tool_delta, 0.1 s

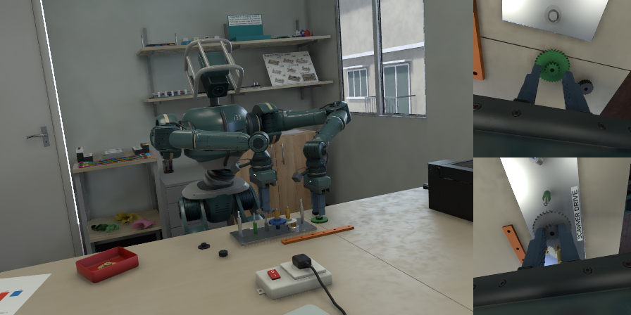R 53 387 1305, 0 100 1, -32 -1 95, 20. L 238 444 1385, 0 100 0, -32 0 95, 33. Base. Camera 1233, -2 17 99, 100 10 0

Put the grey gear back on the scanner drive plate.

R500500525500500500494 L499500512499500500500 B500500500
